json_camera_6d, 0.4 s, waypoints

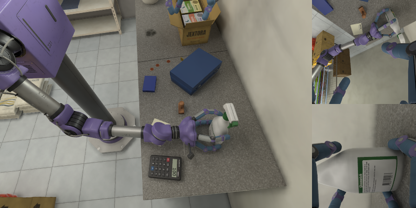R 281 115 749, 100 -7 2, -4 -25 97, 138, tips 0 -77 180, 82 -3 179, -3 81 179, -70 0 179. L 120 -332 596, -13 91 39, 97 3 25, 108, tips 0 64 179, 146 0 157, 0 -63 179, -146 0 157. Camera 803, -9 -50 -86
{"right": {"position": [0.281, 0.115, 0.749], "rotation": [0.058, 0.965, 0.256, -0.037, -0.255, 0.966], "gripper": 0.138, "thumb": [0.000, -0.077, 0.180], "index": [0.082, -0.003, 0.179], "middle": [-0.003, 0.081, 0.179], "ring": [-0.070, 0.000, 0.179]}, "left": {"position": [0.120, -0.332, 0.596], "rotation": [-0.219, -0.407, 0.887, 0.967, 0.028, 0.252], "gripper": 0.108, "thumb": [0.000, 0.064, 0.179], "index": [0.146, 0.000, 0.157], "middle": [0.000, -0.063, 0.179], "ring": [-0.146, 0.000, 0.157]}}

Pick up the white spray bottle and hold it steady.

{"right": {"position": [0.281, 0.113, 0.745], "rotation": [0.063, 0.965, 0.256, -0.035, -0.254, 0.967], "gripper": 0.117, "thumb": [0.000, -0.062, 0.179], "index": [0.046, 0.000, 0.175], "middle": [0.000, 0.045, 0.175], "ring": [-0.045, 0.000, 0.175]}, "left": {"position": [0.119, -0.332, 0.596], "rotation": [-0.219, -0.406, 0.887, 0.967, 0.028, 0.251], "gripper": 0.108, "thumb": [0.000, 0.064, 0.179], "index": [0.146, 0.000, 0.157], "middle": [0.000, -0.064, 0.179], "ring": [-0.146, 0.000, 0.157]}}
